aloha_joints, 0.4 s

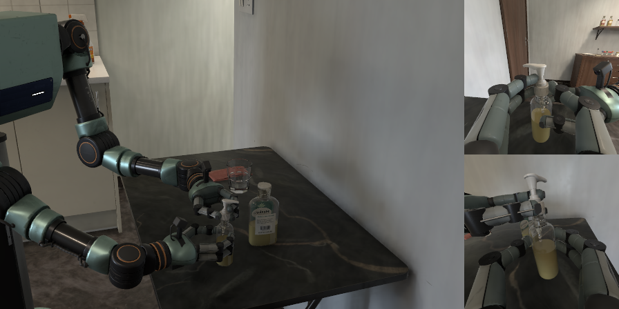R joints 30 -9 45 89 -56 -12, 657 63 848, 46 89 -4, 88 -47 -9, 33, tips 0 -23 145, 12 26 146, -12 29 146. L joints 11 -2 81 86 -40 1, 657 73 901, 77 -64 0, -64 -77 -2, 14, tips 0 17 144, 12 -12 146, -12 -16 146. Torso joints 682. Camera 1106 -795 1427, -41 83 -36, 90 45 1
[0.188, -0.036, 1.413, 1.508, -0.693, 0.017, 0.11, 0.000, 0.017, 0.144, 0.012, -0.012, 0.146, -0.012, -0.016, 0.146, 0.516, -0.165, 0.782, 1.553, -0.979, -0.204, 0.26, 0.000, -0.023, 0.145, 0.012, 0.026, 0.146, -0.012, 0.029, 0.146, 0.682]

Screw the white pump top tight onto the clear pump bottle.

[0.184, -0.046, 1.413, 1.500, -0.691, 0.014, 0.00, 0.000, 0.001, 0.137, 0.012, -0.001, 0.141, -0.012, 0.000, 0.139, 0.515, -0.165, 0.784, 1.554, -0.979, -0.204, 0.15, 0.000, 0.003, 0.134, 0.012, 0.004, 0.139, -0.012, 0.008, 0.140, 0.682]
